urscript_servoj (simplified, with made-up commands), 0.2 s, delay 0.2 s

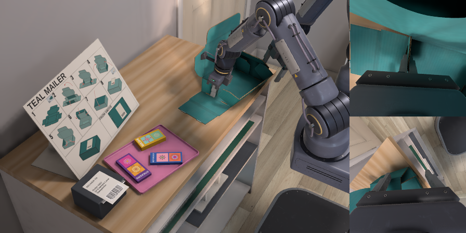R joints -51 35 -53 134 50 10 79, 383 -173 65, 31 4 -95, -81 54 -24, 95. L joints -31 57 -15 91 -20 30 38, 530 28 17, 22 0 -98, -1 -100 0, 2. Torso joints 514. Base. Camera -83 1233 1040, 42 -63 -65, -83 -55 0
right: servoj([-0.8967, 0.6034, -0.9283, 2.3336, 0.8701, 0.1812, 1.3725])
right: rq_move(35)
left: servoj([-0.5463, 0.9890, -0.2698, 1.5920, -0.3568, 0.5277, 0.6611])
left: rq_move(250)
set_torso([0.514])
set_base([0.000, 0.000, 0.0000])

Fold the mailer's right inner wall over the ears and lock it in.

right: servoj([-0.9262, 0.6213, -0.9441, 2.3321, 0.8984, 0.1768, 1.3707])
left: servoj([-0.5348, 1.0142, -0.2650, 1.5980, -0.3571, 0.5035, 0.6568])
left: rq_move(255)
set_base([0.000, 0.000, -0.0001])
